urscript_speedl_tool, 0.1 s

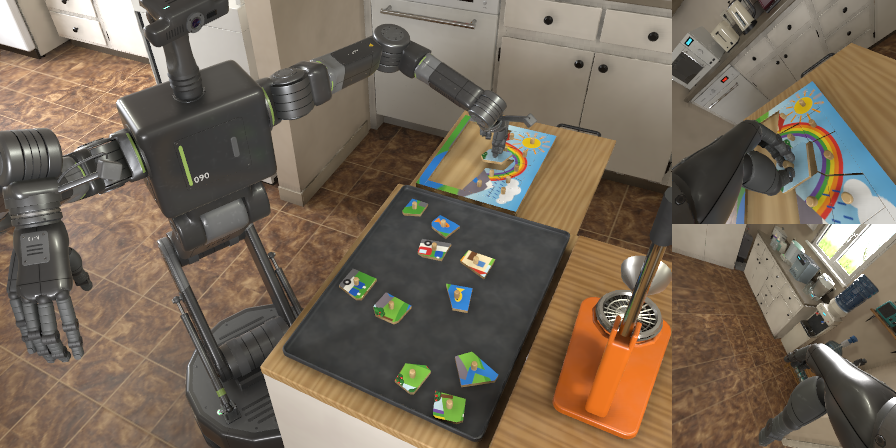R -402 641 535, 0 100 0, 14 0 -99, 96, tips 15 -12 123, 21 106 124, 4 106 125, -13 107 122, -28 104 102. L 351 1066 1393, 0 100 -1, -40 0 -92, 5, tips 15 -36 124, 24 -55 126, 6 -56 126, -10 -42 58, -22 -41 52. Base. Camera 1102, -6 68 73, 100 8 0

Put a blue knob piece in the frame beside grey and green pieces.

speedl(in_tool([0.000, 0.000, 0.000, 0.00, 0.00, 0.00]), a=5) # right
rq_move(0) # right
set_thumb([0.000, 0.000, 0.000]) # right
set_index([0.000, 0.000, 0.000]) # right
set_middle([0.000, 0.000, 0.000]) # right
set_ring([0.000, 0.000, 0.000]) # right
set_little([0.000, 0.000, 0.000]) # right
speedl(in_tool([0.002, -0.006, 0.043, 0.00, 0.00, 0.00]), a=5) # left
rq_move(255) # left
set_thumb([0.000, 0.000, 0.000]) # left
set_index([0.000, 0.000, 0.000]) # left
set_middle([0.000, 0.000, 0.000]) # left
set_ring([0.000, 0.000, 0.000]) # left
set_little([0.000, 0.000, 0.000]) # left
set_base([0.000, 0.000, 0.00])
